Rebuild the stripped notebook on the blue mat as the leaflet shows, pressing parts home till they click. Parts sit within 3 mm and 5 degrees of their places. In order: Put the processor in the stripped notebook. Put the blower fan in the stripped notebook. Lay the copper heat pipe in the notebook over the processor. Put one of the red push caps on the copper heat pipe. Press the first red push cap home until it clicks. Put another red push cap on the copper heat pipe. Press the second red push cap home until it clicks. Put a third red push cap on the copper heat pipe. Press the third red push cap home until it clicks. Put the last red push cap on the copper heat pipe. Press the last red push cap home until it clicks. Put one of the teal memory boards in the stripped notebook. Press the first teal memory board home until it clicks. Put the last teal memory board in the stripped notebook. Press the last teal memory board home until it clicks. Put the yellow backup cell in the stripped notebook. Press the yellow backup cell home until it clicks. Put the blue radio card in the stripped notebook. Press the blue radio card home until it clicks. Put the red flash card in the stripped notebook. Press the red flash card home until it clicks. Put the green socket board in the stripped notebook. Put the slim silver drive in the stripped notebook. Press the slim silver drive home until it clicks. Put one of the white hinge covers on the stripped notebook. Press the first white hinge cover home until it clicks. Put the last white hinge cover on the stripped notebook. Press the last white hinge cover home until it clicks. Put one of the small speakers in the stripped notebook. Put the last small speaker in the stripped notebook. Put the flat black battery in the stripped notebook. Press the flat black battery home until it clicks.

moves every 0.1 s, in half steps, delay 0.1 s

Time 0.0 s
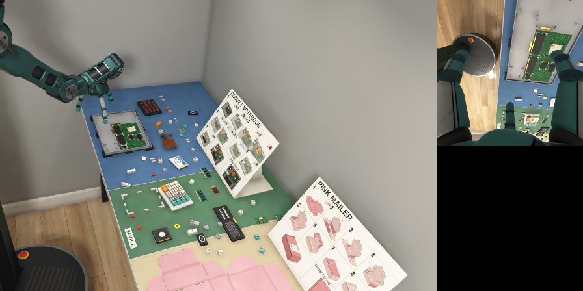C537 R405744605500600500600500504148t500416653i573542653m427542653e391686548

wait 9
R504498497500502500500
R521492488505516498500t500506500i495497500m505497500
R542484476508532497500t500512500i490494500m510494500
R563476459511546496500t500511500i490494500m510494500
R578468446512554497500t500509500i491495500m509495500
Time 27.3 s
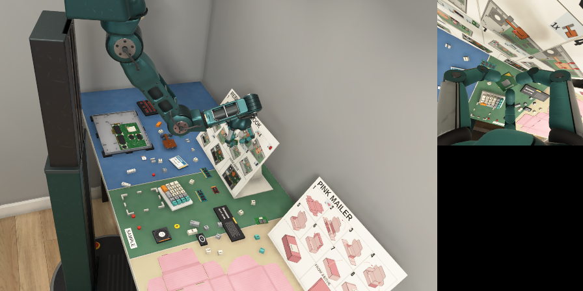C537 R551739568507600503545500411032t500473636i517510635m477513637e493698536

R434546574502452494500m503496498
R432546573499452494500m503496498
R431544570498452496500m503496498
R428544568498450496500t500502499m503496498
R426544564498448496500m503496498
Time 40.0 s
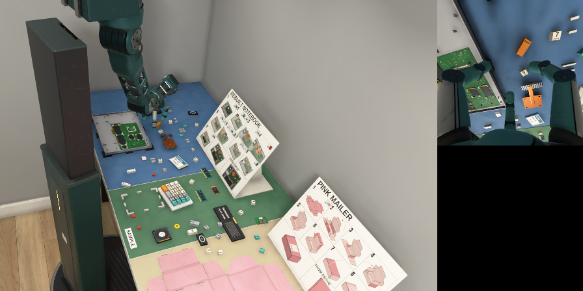C537 R462772636500600500593500464077t500453653i540523652m460523652e456704568

R502500499 B495500474
B494500468
R502500499 B493500462
B492500456
B491500450
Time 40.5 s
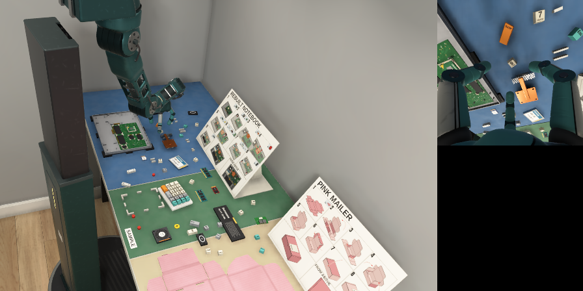C537 R471773630500600500589500455077t500453653i540523652m460523652e459704564

B490501445
B489501440
B487501436
R501500499 B487501432
B486501428
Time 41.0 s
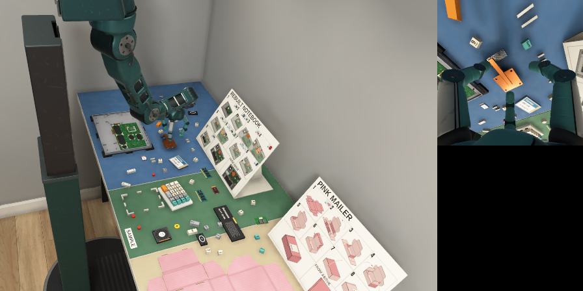C537 R488773616500600500578500437077t500453653i540523652m460523652e462704554

B486501424
B485501421
B485501418
B484501417
B484501414
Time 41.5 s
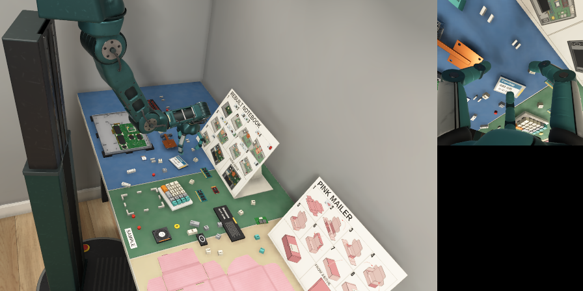C537 R505773592500600500557500418077t500453653i540523652m460523652e463704539

B483501413
B483502412
B483502411
B484502411
B484502414
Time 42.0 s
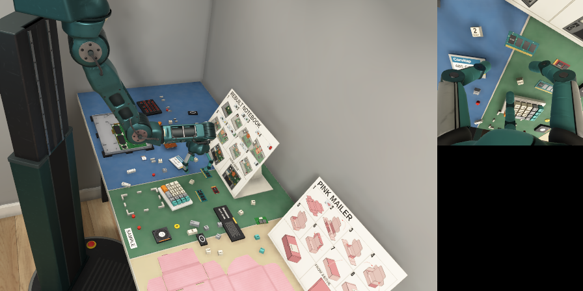C537 R515773560500600500529500404077t500453653i540523652m460523652e459704523

B484502414
B484502417
B484502418
B485501421
B486501424
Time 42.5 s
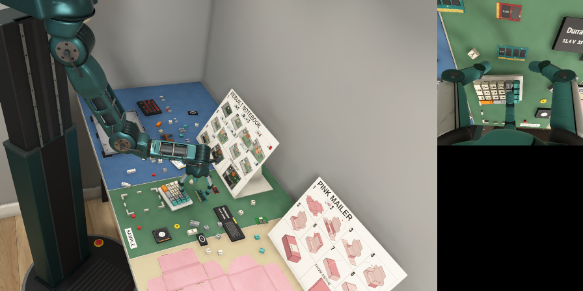C537 R515773527500600500497500400077t500453653i540523652m460523652e450704510

B486501428
B486501430
B488501435
B489501439
B490501444
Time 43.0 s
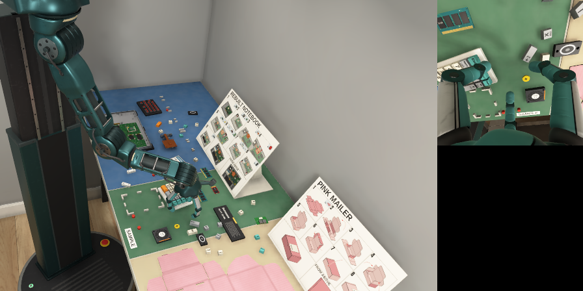C537 R507773500500600500471500404077t500453653i540523652m460523652e440704501

B490501449
R501500502 B491501455
B493501461
B494501467
B495501472
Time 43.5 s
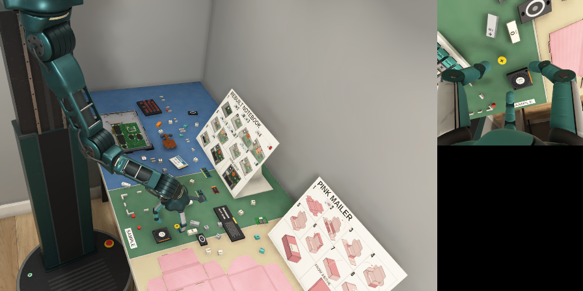C537 R498773484500600500454500411077t500453653i540523652m460523652e431704497

B496501478
B497501484
R501500502 B498501491
hold
hold
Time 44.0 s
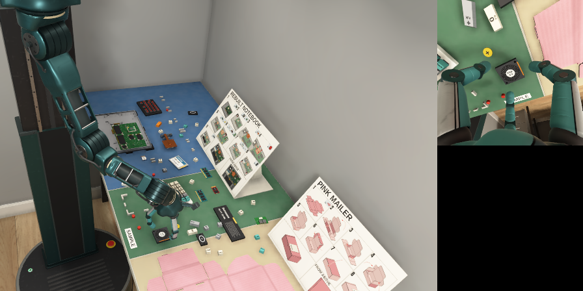C537 R493773478500600500448500415077t500453653i540523652m460523652e428704496

hold
hold
hold
hold
R490504487500504500500 B500500500
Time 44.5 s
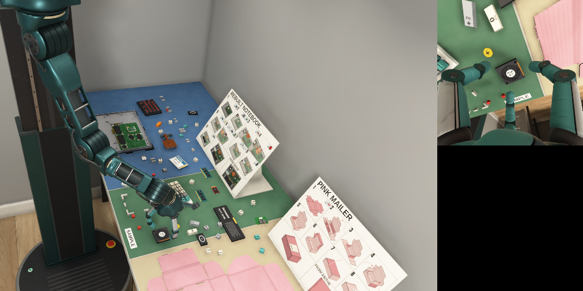C537 R493773478500600500448500415077t500453653i540523652m460523652e428704496

R482508476500508500500
R485508481
R494506492
hold
R501502502
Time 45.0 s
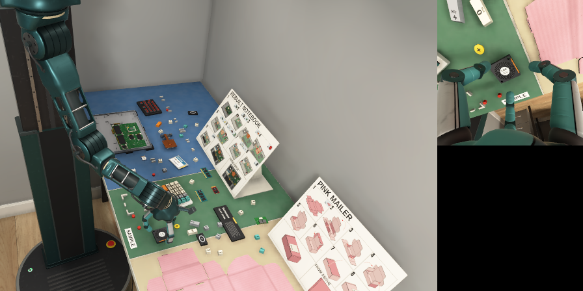C537 R491774475500600500445500416077t500453653i540523652m460523652e426704495

R501502502
hold
hold
hold
R500518500500502500500
R503534500499504498500
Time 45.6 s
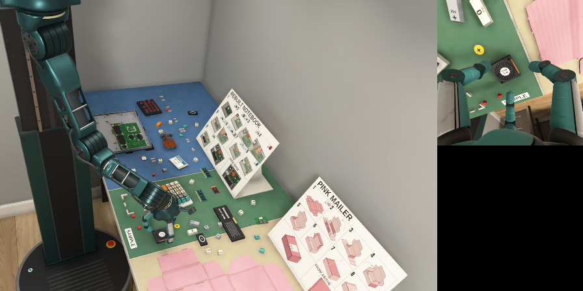C537 R491775475500600500445500416077t500453653i540523652m460523652e427704495

R501538502
R500530500
R500520500
hold
R500502500
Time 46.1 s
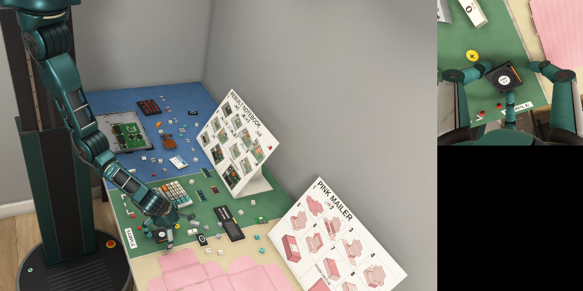C537 R491782475500600500444500417077t500453653i540523652m459523652e428703494

hold
Rm499500500
hold
Rt500503500i498499500m502499500
R500502500t500509500i493496500m507496500
Rt500502500i498499500m501499500
Rt500504499i493496499m507496499
Rt500508498i489494498m511494498
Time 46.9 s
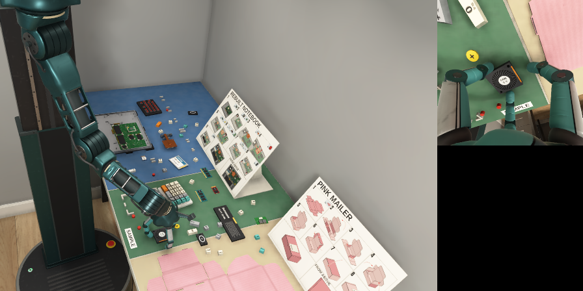C537 R491782475500600500444500417069t500458653i537521652m462522652e428703494

Rt500509498i489494498m512493498
Rt500508498i492495498
Rt500509499i495497499m510494499
Rm510494498
hold
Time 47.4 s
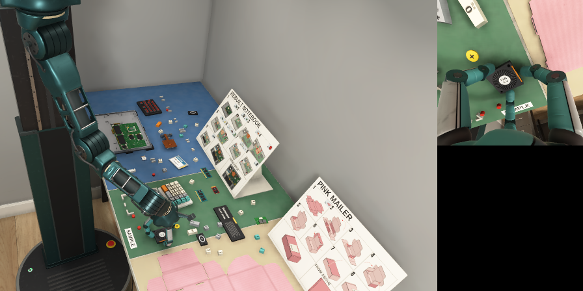C537 R491783475500600500444500417055t500461652i525515650m466519652e428703494

hold
R500494500
R500486500
R500478500
R499476498500502500500
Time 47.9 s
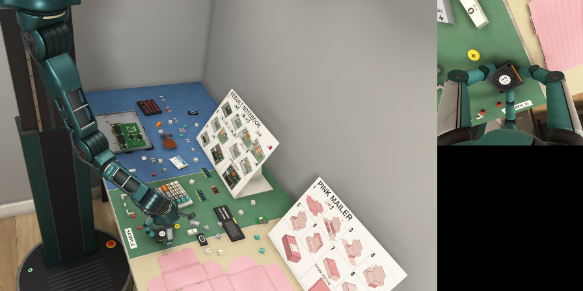C537 R491781475500600500444500417054t500461653i524514650m466519652e428703494

R492472493500512500500
R486468488500524500500
R480472480500538500500
R475482474500550500500
R470490468500556500500
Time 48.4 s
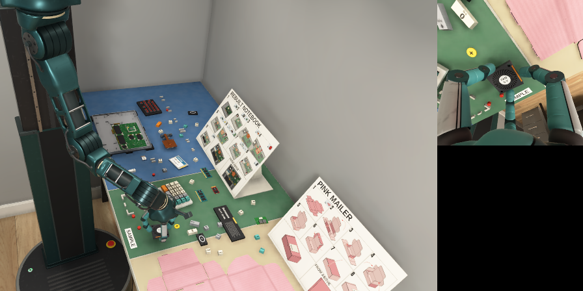C537 R488773472500600499427500431054t500461653i524514650m466519652e422706497

R466494466500558500500
R466498466500560500500
R466500466500560500500
R466500466500558500500
R465500464500558500500
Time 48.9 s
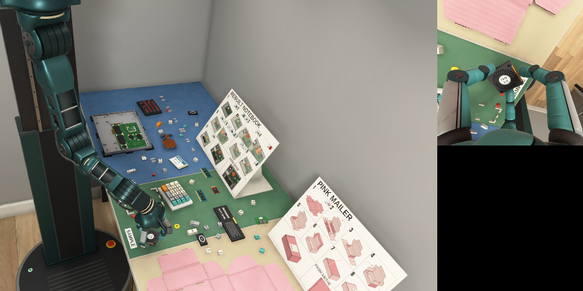C537 R479772463500600500402500479054t500461653i524514650m466519652e412709501

R465500464500560500500
R464500467498560501500
R467500467498558501500
R468500469500554500500
R472500471500548500500
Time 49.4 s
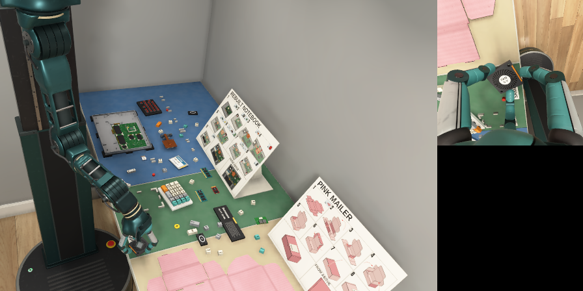C537 R470772454500600500405500532054t500461653i524514650m466519652e406710505

R477500477498538501500
R489500489498522501500
hold
R500500500
hold
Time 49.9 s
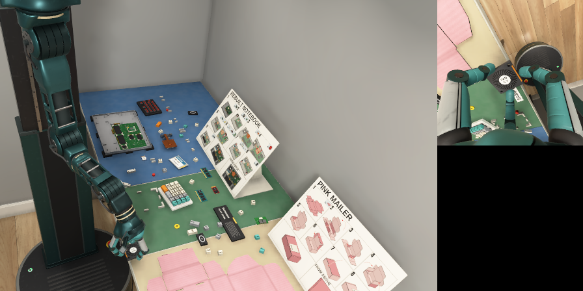C537 R466772450500600500415500553054t500461653i524514650m466519652e404711506

B499500501
B493500507
B482500520
B469499536
R497496510 B458498551
B448497560
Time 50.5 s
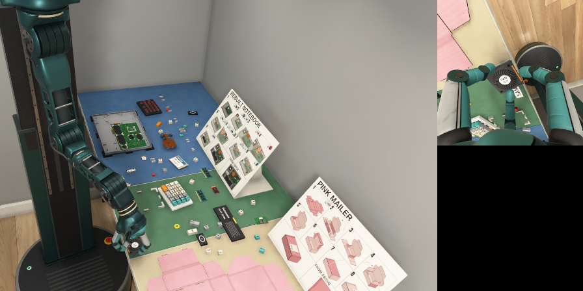C537 R467773458500600500412500548054t500461653i524514650m466519652e402711513

R498496508 B441496567
B436496572
B434495573
B435495572
B440496567
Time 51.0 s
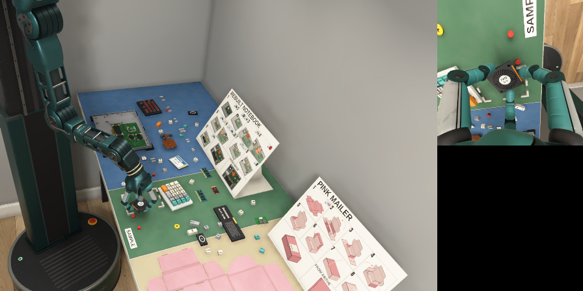C537 R464773507500600500403500526054t500461653i524514650m466519652e388711542

B447497558
B456497548
B467498537
R503502493 B479499521
B492499507
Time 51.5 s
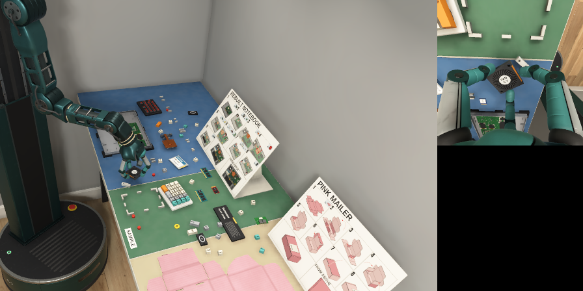C537 R451772545500600499400500505054t500461653i524514650m466519652e371711564

R503502493 B499499506
B501499514
B500499526
R501500504 B500499537
B500499546
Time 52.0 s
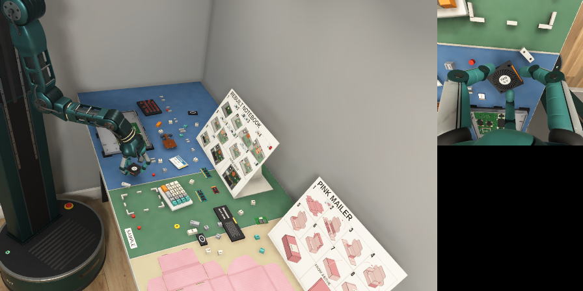C537 R452773550500600500400500500054t500461653i524514650m466519652e370711566

B500499554
B500499560
R502500500 B500499567
B500499572
B500499577
